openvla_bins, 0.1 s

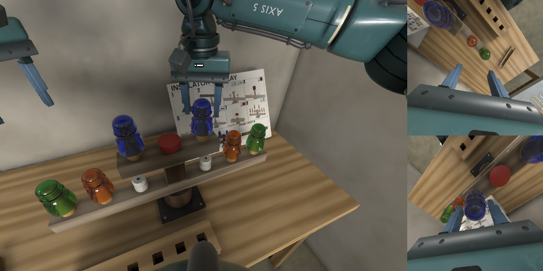R -4 -61 407, 2 76 65, -99 -7 10, 56. L -300 -48 292, 0 77 64, -60 51 -61, 59. Base. Head 0 40. Camera 534, 0 -76 -64

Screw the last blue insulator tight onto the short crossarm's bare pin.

128 128 128 128 135 135 92 128 128 128 128 128 128 136 128 128 128 128 128
